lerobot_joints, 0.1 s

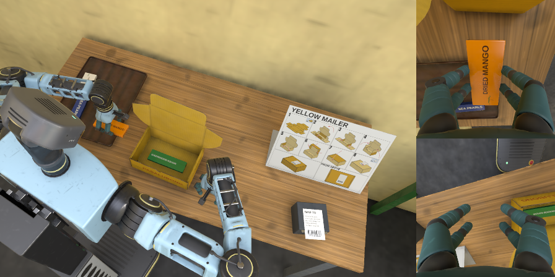R joints 33 98 -45 137 87 -77 -48, 317 -335 969, 0 0 -100, 0 100 0, 50, tips 19 -33 131, 19 33 131, -19 33 131, -19 -33 131. L joints 51 50 -68 126 65 -97 81, 359 152 918, 0 1 -100, -98 -19 0, 49, tips 19 32 131, 19 -33 131, -19 -33 131, -19 33 131. Torso joints 742. Base. Camera -77 -424 2085, 45 17 -88, 51 -85 10
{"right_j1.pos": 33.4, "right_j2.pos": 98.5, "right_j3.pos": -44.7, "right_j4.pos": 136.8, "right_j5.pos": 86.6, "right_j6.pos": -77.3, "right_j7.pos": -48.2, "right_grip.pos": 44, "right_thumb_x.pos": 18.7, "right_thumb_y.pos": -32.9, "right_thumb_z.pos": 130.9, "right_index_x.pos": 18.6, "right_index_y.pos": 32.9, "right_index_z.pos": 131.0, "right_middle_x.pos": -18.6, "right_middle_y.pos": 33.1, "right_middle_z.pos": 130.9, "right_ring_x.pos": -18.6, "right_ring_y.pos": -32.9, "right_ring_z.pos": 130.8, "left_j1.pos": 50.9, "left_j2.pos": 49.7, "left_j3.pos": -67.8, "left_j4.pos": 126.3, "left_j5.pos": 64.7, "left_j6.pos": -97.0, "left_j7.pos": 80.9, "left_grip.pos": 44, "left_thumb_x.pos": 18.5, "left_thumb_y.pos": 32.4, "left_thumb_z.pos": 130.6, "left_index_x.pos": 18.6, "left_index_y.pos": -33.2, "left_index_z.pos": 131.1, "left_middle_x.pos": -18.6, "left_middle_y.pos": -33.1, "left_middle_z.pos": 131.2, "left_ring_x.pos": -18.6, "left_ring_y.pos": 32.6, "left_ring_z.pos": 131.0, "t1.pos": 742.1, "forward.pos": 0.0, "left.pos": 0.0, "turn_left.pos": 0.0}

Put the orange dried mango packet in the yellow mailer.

{"right_j1.pos": 33.4, "right_j2.pos": 98.6, "right_j3.pos": -44.8, "right_j4.pos": 136.8, "right_j5.pos": 86.6, "right_j6.pos": -77.2, "right_j7.pos": -48.2, "right_grip.pos": 44, "right_thumb_x.pos": 18.7, "right_thumb_y.pos": -32.4, "right_thumb_z.pos": 131.0, "right_index_x.pos": 18.6, "right_index_y.pos": 32.7, "right_index_z.pos": 131.0, "right_middle_x.pos": -18.6, "right_middle_y.pos": 32.5, "right_middle_z.pos": 130.9, "right_ring_x.pos": -18.6, "right_ring_y.pos": -33.1, "right_ring_z.pos": 130.8, "left_j1.pos": 52.8, "left_j2.pos": 32.8, "left_j3.pos": -71.4, "left_j4.pos": 120.5, "left_j5.pos": 61.6, "left_j6.pos": -102.0, "left_j7.pos": 89.8, "left_grip.pos": 31, "left_thumb_x.pos": 18.5, "left_thumb_y.pos": 19.8, "left_thumb_z.pos": 128.3, "left_index_x.pos": 18.6, "left_index_y.pos": -12.5, "left_index_z.pos": 126.3, "left_middle_x.pos": -18.6, "left_middle_y.pos": -12.4, "left_middle_z.pos": 126.4, "left_ring_x.pos": -18.6, "left_ring_y.pos": 13.1, "left_ring_z.pos": 126.4, "t1.pos": 742.2, "forward.pos": 0.0, "left.pos": -0.1, "turn_left.pos": 0.0}
